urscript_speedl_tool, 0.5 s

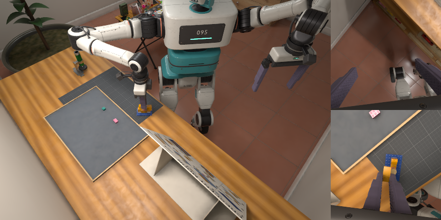R -106 777 620, -1 100 -1, 4 1 100, 15. L 408 566 541, 0 100 0, -99 0 -10, 128. Base. Camera 1665, 0 80 60, 100 0 0

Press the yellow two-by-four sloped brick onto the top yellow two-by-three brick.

speedl(in_tool([-0.034, 0.033, 0.014, 0.00, 0.00, -0.09]), a=5) # right
rq_move(255) # right
speedl(in_tool([0.000, 0.000, 0.000, 0.00, 0.00, 0.00]), a=5) # left
rq_move(0) # left
set_base([0.000, 0.000, 0.000])
